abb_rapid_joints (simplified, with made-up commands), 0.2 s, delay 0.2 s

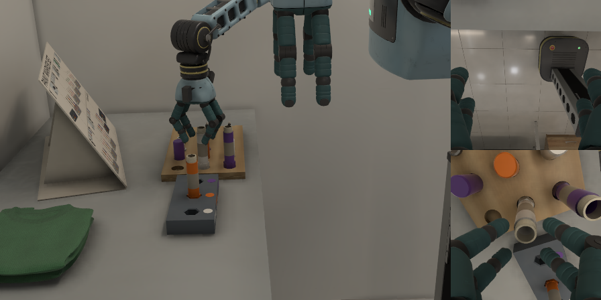R joints 78 50 -99 101 -102 74 74, 460 -211 104, 0 -1 -100, -94 35 0, 33, tips 18 -24 131, 19 25 131, -19 24 131, -19 -24 131. L joints 114 97 -83 132 -70 115 -51, 293 361 377, 0 0 -100, 0 -100 0, 112, tips 19 66 131, 19 -66 131, -19 -66 131, -19 66 131. Torso joints 792. Base. Camera 362 1048 560, 3 -93 -37, -100 -2 -4
T_ROB_R: MoveAbsJ [77.8,49.7,-98.6,100.9,-101.6,74.4,74.1], v10, fine, tool0;
T_ROB_R: g_MoveTo 32.8;
T_ROB_R: Set_thumb [18.4,-24.2,130.9];
T_ROB_R: Set_index [18.6,24.8,131.3];
T_ROB_R: Set_middle [-18.6,23.8,130.8];
T_ROB_R: Set_ring [-18.6,-23.9,130.8];
T_ROB_L: MoveAbsJ [114.4,97.1,-82.6,132.1,-69.8,115.0,-50.7], v10, fine, tool0;
T_ROB_L: g_MoveTo 111.7;
T_ROB_L: Set_thumb [18.6,66.1,131.0];
T_ROB_L: Set_index [18.6,-66.1,131.0];
T_ROB_L: Set_middle [-18.6,-66.1,131.0];
T_ROB_L: Set_ring [-18.6,66.1,131.0];
Set_torso [791.6];
Set_base [0.0,0.0,0.0];

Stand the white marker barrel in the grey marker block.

T_ROB_R: MoveAbsJ [77.7,49.8,-98.7,101.0,-101.8,74.2,74.2], v10, fine, tool0;
T_ROB_R: g_MoveTo 13.2;
T_ROB_R: Set_thumb [18.4,-12.2,130.9];
T_ROB_R: Set_index [18.6,12.8,131.3];
T_ROB_R: Set_middle [-18.6,12.8,130.8];
T_ROB_R: Set_ring [-18.6,-12.9,130.8];
Set_base [-0.1,-0.1,0.0];
